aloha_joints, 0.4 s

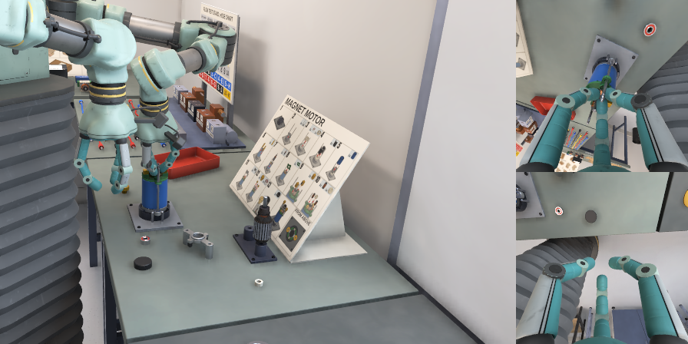R joints 103 15 -107 109 -108 87 -41, 421 -15 1000, -1 0 -100, 29 -96 0, 25, tips 0 -21 146, 18 10 147, -18 10 147. L joints 82 42 -96 130 -136 123 -31, 336 221 941, -15 24 -96, 20 -94 -27, 6, tips 0 12 146, 9 -6 147, -9 -5 146. Torso joints 417. Base. Camera 1060 -669 1378, -43 83 -36, 87 49 8
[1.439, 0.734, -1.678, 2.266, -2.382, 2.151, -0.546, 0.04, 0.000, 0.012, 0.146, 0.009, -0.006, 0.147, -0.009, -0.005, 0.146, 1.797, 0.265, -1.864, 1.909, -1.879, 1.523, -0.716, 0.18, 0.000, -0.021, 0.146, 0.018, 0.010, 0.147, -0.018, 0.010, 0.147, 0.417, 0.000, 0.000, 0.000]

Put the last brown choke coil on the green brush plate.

[1.424, 0.738, -1.684, 2.261, -2.392, 2.140, -0.539, 0.00, -0.001, 0.007, 0.145, 0.004, -0.003, 0.143, -0.005, -0.003, 0.144, 1.797, 0.265, -1.863, 1.908, -1.878, 1.523, -0.717, 0.18, 0.000, -0.020, 0.146, 0.018, 0.010, 0.147, -0.018, 0.010, 0.147, 0.417, 0.000, 0.000, 0.000]
